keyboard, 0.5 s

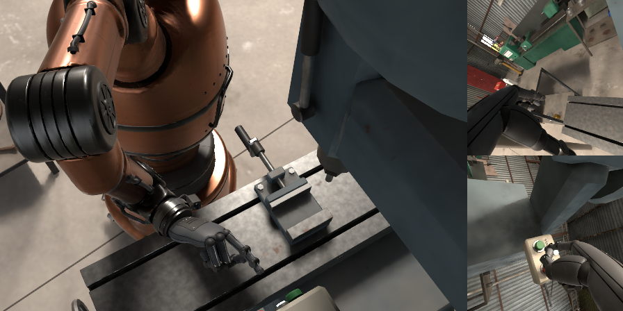R -3 731 201, 43 44 -79, 62 -78 -9, 0, tips 27 66 79, 24 92 102, 5 34 54, -8 31 49. L 368 563 609, 0 100 0, -99 0 13, 81, tips 13 10 103, 18 -89 104, 3 -89 105, -11 -90 102. Camera 1873, 0 87 49, 100 0 0

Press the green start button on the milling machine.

R> a80 f33 w16 i5 j3
